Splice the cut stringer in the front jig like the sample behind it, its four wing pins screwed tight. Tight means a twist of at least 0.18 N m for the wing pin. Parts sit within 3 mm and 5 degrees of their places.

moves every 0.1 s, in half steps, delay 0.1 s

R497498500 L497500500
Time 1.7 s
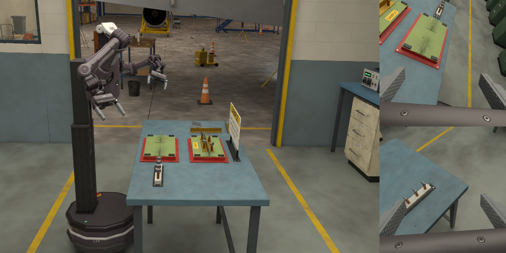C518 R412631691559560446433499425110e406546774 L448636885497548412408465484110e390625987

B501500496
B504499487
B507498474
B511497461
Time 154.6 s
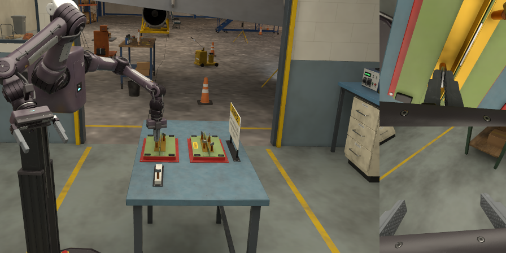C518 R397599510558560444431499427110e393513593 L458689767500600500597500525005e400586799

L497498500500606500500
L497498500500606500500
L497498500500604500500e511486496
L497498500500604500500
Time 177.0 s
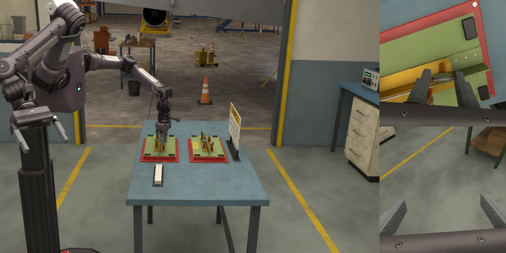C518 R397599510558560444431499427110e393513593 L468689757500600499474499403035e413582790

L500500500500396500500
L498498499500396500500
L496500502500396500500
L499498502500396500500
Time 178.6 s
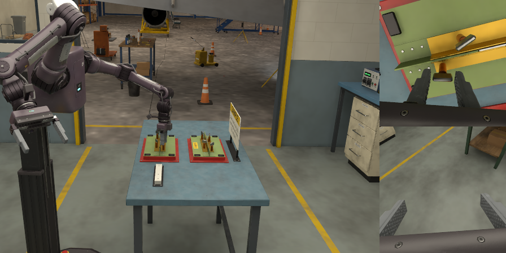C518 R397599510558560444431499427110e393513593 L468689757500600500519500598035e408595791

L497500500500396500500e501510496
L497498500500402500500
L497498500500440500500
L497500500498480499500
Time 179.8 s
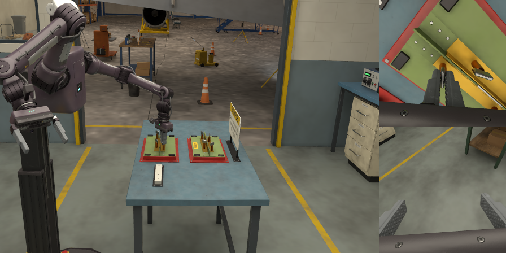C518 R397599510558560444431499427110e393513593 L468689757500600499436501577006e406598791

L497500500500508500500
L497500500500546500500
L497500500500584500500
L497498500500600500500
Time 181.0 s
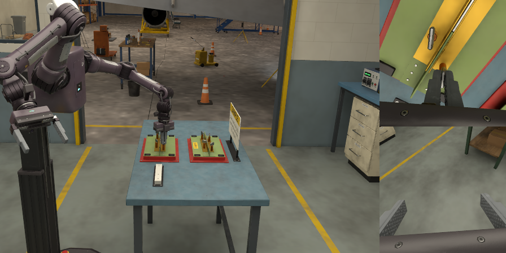C518 R397599510558560444431499427110e393513593 L468690757500600500592500540005e409592791

L497498500500604500500
L497498500500604500500
L497498500498604499500e511482496
L497498500498604499500
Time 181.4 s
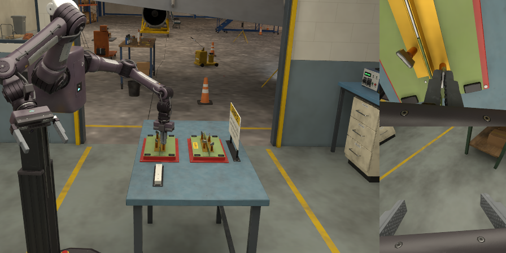C518 R397599510558560444431499427110e393513593 L468690757500600500592500462005e410589791

L497498500500604500500
L497498500500606500500
L497498500498606499500
L497498500498604499500
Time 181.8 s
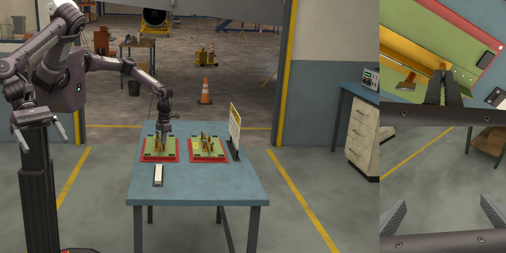C518 R397599510558560444431499427110e393513593 L468690757499600500536500407005e412585790

L497498500500604497500e513480492
L497498500500604497500
L497498500500604500500
L497498500500604500500
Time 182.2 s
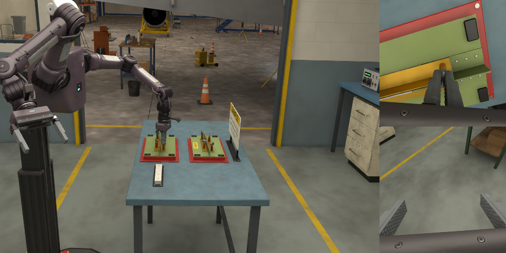C518 R397599510558560444431499427110e393513593 L468690757500600500449500414005e414580789

L497498500498604499500
L497498500498604499500
L497498500498606499500
L497498500500604500500e514478485
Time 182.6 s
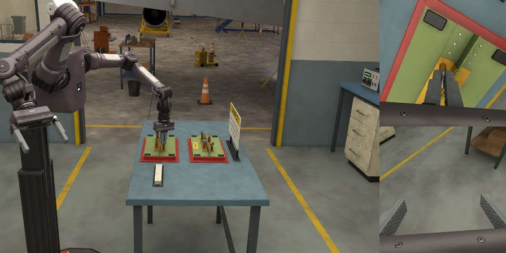C518 R397599510558560444431499427110e393513593 L468690757500600499406500467005e415578788

L497498500500596500500
L497498500500560500500
hold
L497498500500504500500
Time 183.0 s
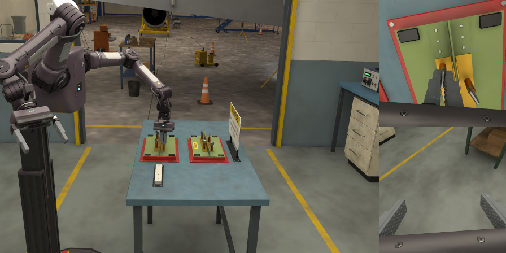C518 R397599510558560444431499427110e393513593 L468690757500600500403500523005e417574786

hold
hold
L497498500500498500530
hold
hold
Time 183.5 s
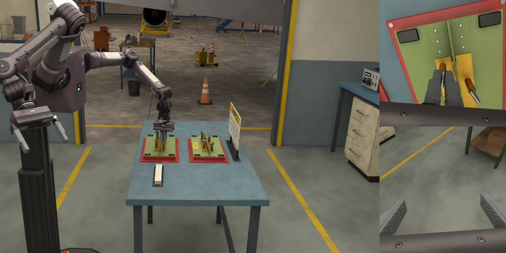C518 R397599510558560444431499427110e393513593 L468690757500600500403500523005e417574786

hold
hold
hold
L498498503500494500500
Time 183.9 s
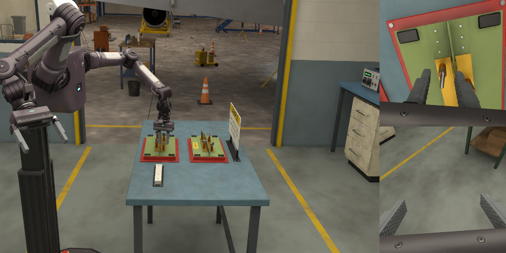C518 R396599510558560444431499427110e393513593 L468690757500600500403500523035e417574786

L498498503500456500500
L497500500500416500500
L497500500500398500500
L499498502500396500500
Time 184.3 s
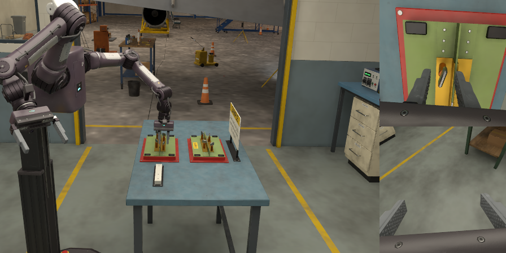C518 R397599510558560444431499427110e393513593 L468690757500600500401499490035e416576787

L499498502500396500500
L497500500500396500500e496512502
L497500500500396500500
L499498502500396500500
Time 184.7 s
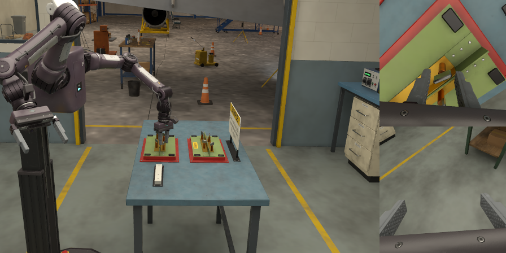C518 R397599510558560444431499427110e393513593 L468690757500600499438499421035e414580789

L499498502502396501500
L499498502500396500500
L497500500500396500500
L497500500500396500500
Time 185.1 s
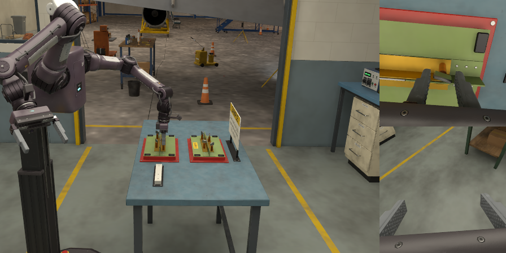C518 R397599510558560444431499427110e393513593 L469689757500600499514499401035e412584790

L498498499500396500500
L497498500500396500500e498512499
L497500500499396502500
L499500502499394502500
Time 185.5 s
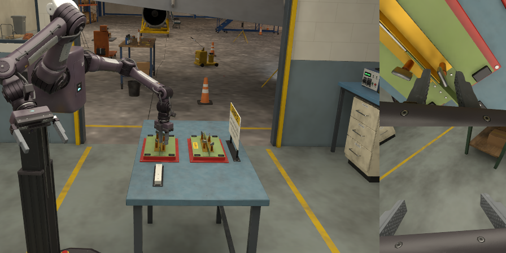C518 R397599510558560444431499427110e393513593 L468689757500600499586499450035e411588791

L498498503502396501500
L496498502502396501500
L497500500500396500500
L497500500500396500500e500510497
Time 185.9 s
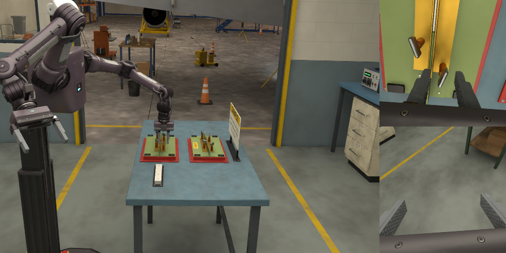C518 R397599510558560444431499427110e393513593 L468689757500600500598500518035e409591791

L497498500500396500500
L498498499500396500500
L497500500499396502500
L499500502499396502500
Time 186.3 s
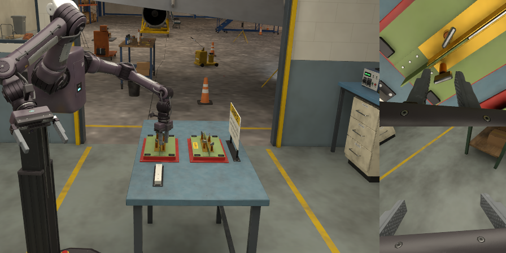C518 R397599510558560444431499427110e393514593 L468689757500600500556500583035e408594791

L499498502500394500500
L499498502500394500500e501508496
L497500500500396500500
L498498499500404500500
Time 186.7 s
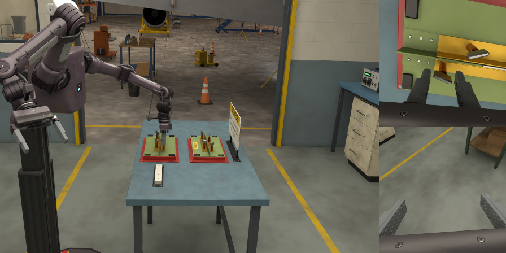C518 R397599510558560444431499427110e393513593 L468690757500600499478501598035e407596791

L497500500500442500500
L499498502500480500500
L497498500
hold
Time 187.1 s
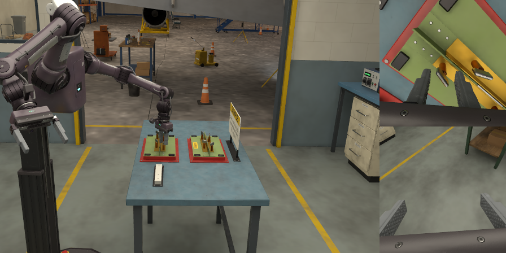C518 R397599510558560444431499427110e393513593 L468690757500600500436500577035e406598791

hold
hold
L497500500500500500471
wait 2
L499498502
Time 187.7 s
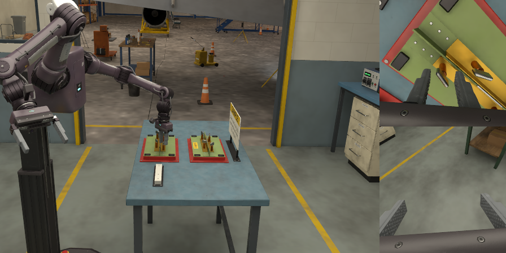C518 R397599510558560444431499427110e393513593 L468690757500600500436500577033e406598791

hold
hold
hold
hold
L497498500500524500500
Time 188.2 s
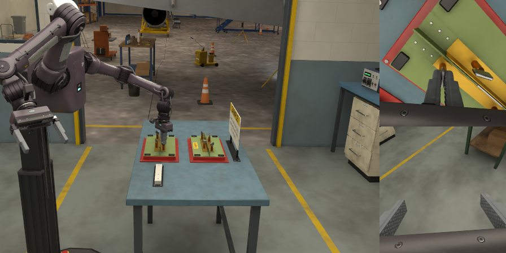C518 R397599510558560444431499427110e393513593 L468690757500600500437500577005e407598790

L497498500500566500500
L497498500498596499500
L497498500498604499500
L497498500501604498500e511482498
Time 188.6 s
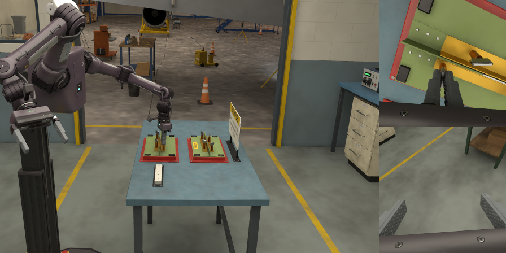C518 R397599510558560444431499427110e393513593 L468690757500600499475501597005e407597791

L497498500501604498500
L497498500500604500500
L497498500500604500500
L497498500498606499500
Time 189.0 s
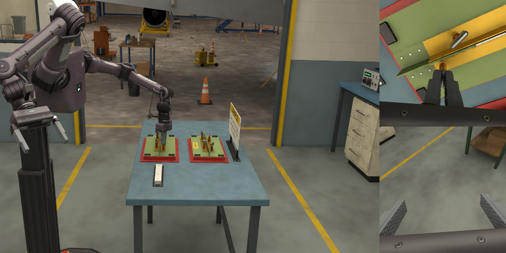C518 R397599510558560444431499427110e393513593 L468690757500600500552500585005e408594791

L497498500498606499500
L497498500500604500500e511482496
L497498500500604500500
L497498500498604499500
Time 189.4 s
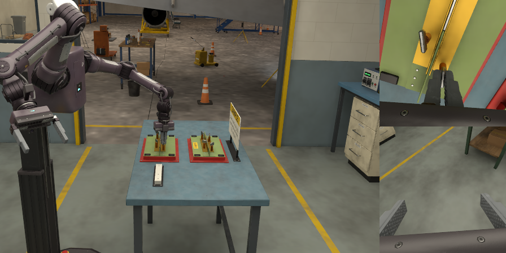C518 R397599510558560444431499427110e393513593 L468690757500600499598500521005e410591791

L497498500500604497500
L497498500500604497500
L497498500500606500500e513484492
L497498500500604500500
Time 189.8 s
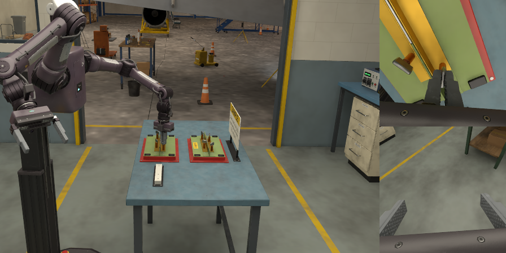C518 R397599510558560444431499427110e393513593 L468690757500600499583499444005e411588791

L497498500500604500500
L497498500500604500500
L497498500498604499500
L497498500498606499500e510478493
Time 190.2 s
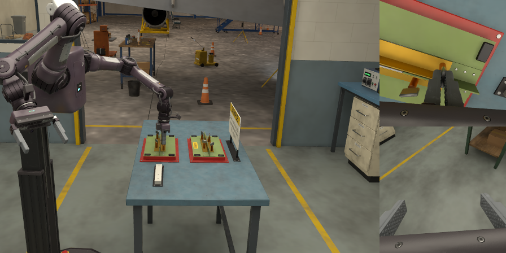C518 R397599510558560444431499427110e393513593 L468690757499600500518500402005e413584790

L497498500500606497500
L497498500501604498500
L497496500500604500500
L497496500500604500500
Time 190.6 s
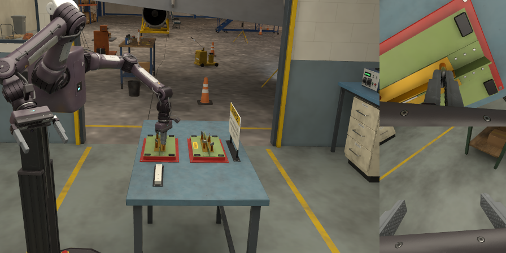C518 R397599510558560444431499427110e393513593 L468690757500600500441500419005e414580789

L497496500500604500500
L497496500498604499500
L497496500498604499500e517478488
L497496500500580500500
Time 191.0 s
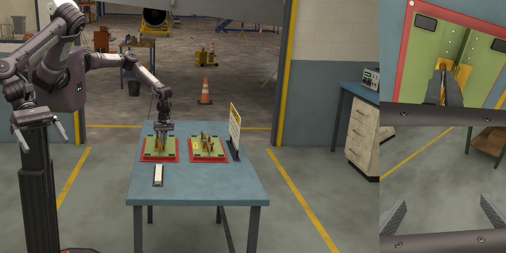C518 R397599510558560444431499427110e393513593 L468690757500600499401500487005e416576788

L497496500500538500500
hold
hold
hold
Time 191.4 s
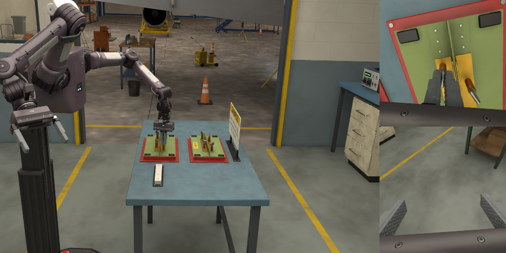C518 R397599510558560444431499427110e393513593 L468690757500600499403500523005e417574787

hold
hold
L497494500
hold
hold
L497494500500500500530
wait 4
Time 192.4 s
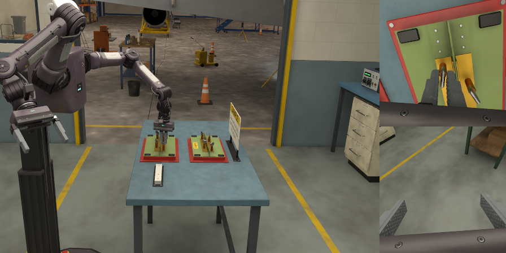C518 R397599510558560444431499427110e393513593 L469689757500600499403500523018e417574787

hold
hold
hold
L497500500500476500500
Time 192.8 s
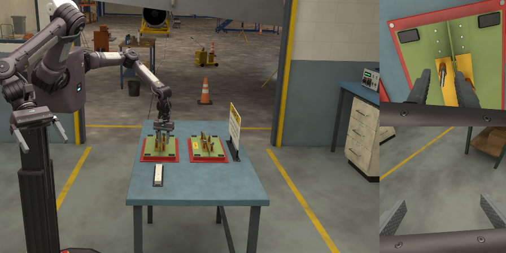C518 R397599510558560444431499427110e393513593 L468689757500600499403500523035e417573787

L497500500500432500500
L496498502500402500500
L496498502500394500500
L499498502500392500500
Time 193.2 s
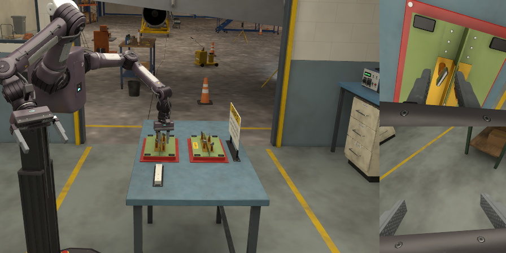C518 R397599510558560444431499427110e393513593 L468689757500600499405500469035e416576788

L499500502500392500500
L497500500500392500500e501516498
L497500500500392500500
L500498500500392500500
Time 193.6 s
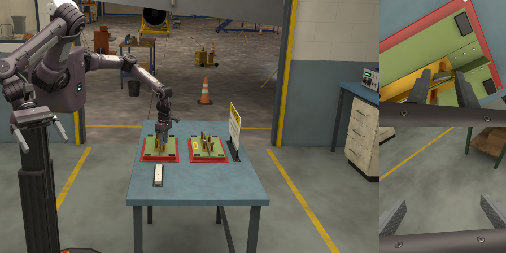C518 R397599510558560444431499427110e393513593 L468689757500600499469499405035e413581790

L499498502499392502500
L497498500499394502500
L496500502502394501500
L497500500502418501500
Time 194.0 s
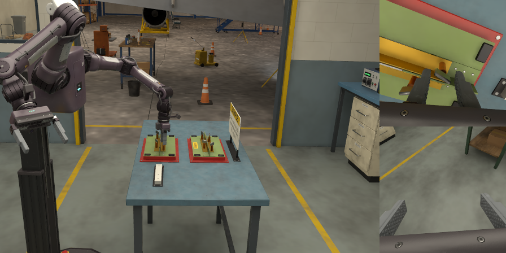C518 R397599510558560444431499427110e393513593 L468689757500600499540499408035e412584791

L499498502500460500500
hold
L497498500
hold
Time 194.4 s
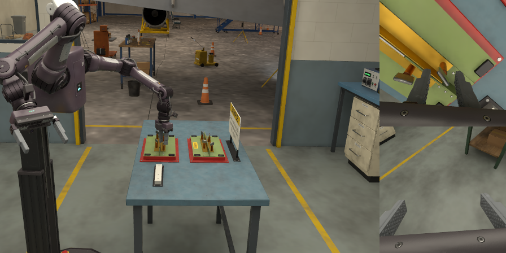C518 R397599510558560444431499427110e393513593 L468689757500600499564500423035e411586791

L497500500500502500471
hold
hold
L499498502
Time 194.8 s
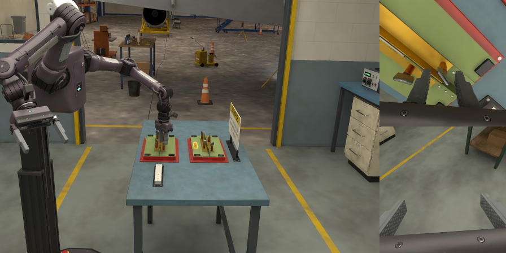C518 R397599510558560444431499427110e393513593 L468689757500600499563500422035e411586791

hold
hold
hold
hold
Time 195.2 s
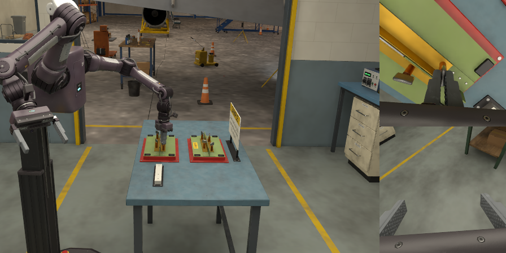C518 R397599510558560444431499427110e393513593 L468689757500600499563500422005e411586791

L499498502500522500500
L499498502501566498497e509486494
L499498502500596497500
L497498500498604499500
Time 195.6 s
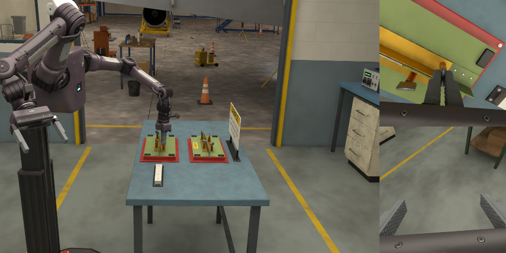C518 R397599510558560444431499427110e393513593 L468689757500600500534500406005e412585790

L497498500500604500506
L497498500500604500500
L497498500498604499500e514480491
L498498499498606499500
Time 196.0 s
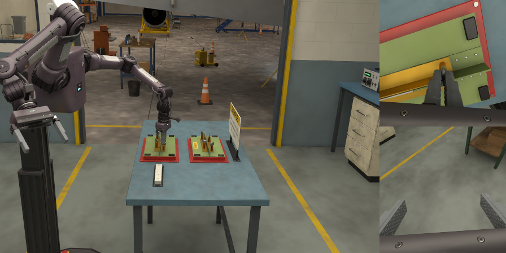C518 R397599510558560444431499427110e393513593 L468689757500600500456500410005e413582790

L498498499498606499500
L498498499498604499500
L498498499498582499500
L497498500500540500500
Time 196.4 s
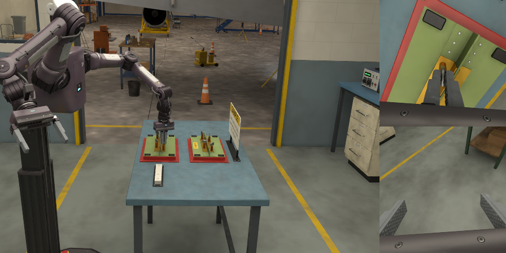C518 R397599510558560444431499427110e393513593 L468689757500600499404500471007e415577788

hold
L497498500500504500500
hold
L497498500500502500527
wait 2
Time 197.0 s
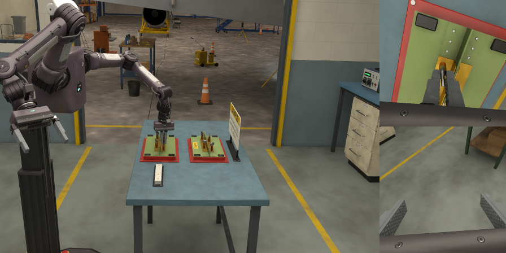C518 R397599510558560444431499427110e393513593 L468689757500600500403500475008e416577788

hold
hold
L497498500
hold
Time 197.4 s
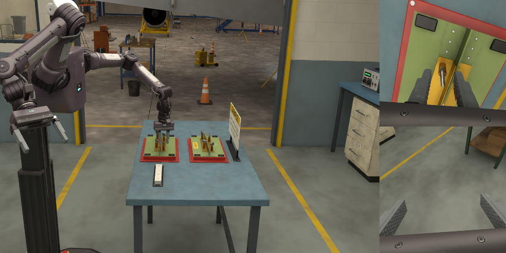C518 R397599510558560444431499427110e393513593 L468689757500600500403500476035e416577788

hold
L499488502
L499470502
L495448506500500497500
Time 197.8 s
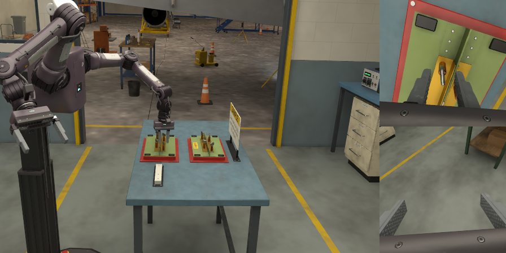C518 R397599510558560444431499427110e393513593 L468687757500600500403500476035e415576788

L491428516502500491500
L482426531502500484500
L474434548504500475500
L471442556506500472500
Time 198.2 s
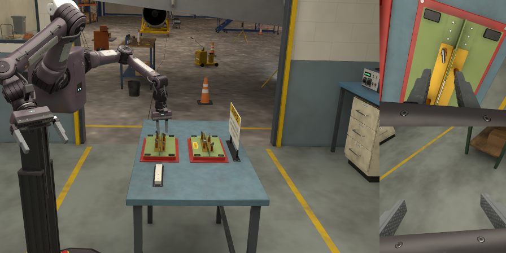C518 R397599510558560444431499427110e393513593 L466673762509600501403509476035e407570796

L470450553506500472500
L477462540504500478500
L487474528504500485500
L494484515502500491500
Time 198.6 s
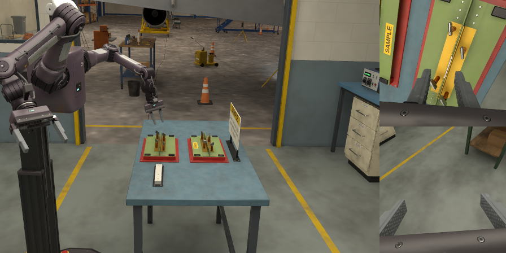C518 R396599510558559444431499427110e393513593 L460663772528596505407528477035e385570808

hold
hold
hold
hold
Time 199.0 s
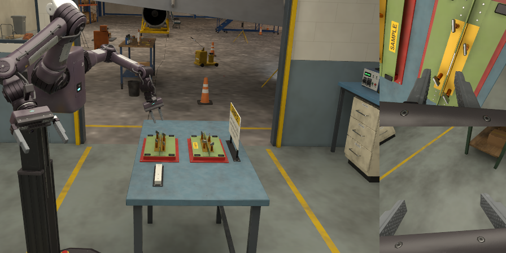C518 R397599510558560444431499427110e393513593 L460661773530595505408531477035e381571809

hold
hold
L497502500
hold
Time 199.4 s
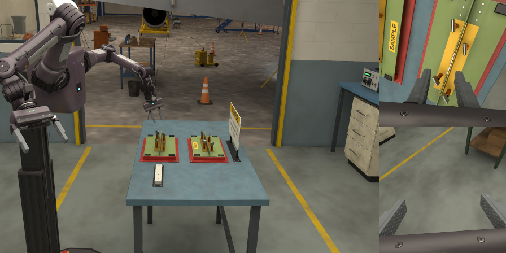C518 R396599510558560444431499427110e393513593 L460661773530595505408531477035e381571809

hold
hold
hold
hold
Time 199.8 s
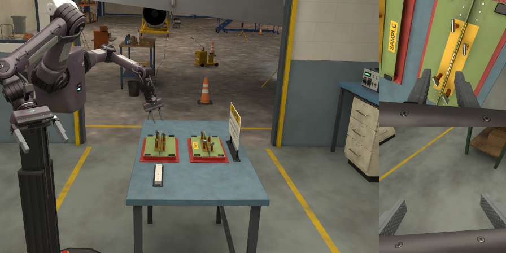C518 R397599510558560444431499427110e393513593 L460662773530595505408531477035e381571809

hold
hold
hold
hold
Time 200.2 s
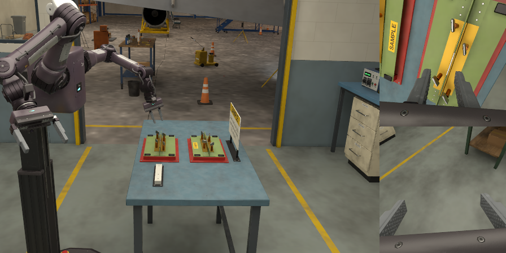C518 R397599510558560444431499427110e393513593 L460662773530595505408531477035e381571809

done
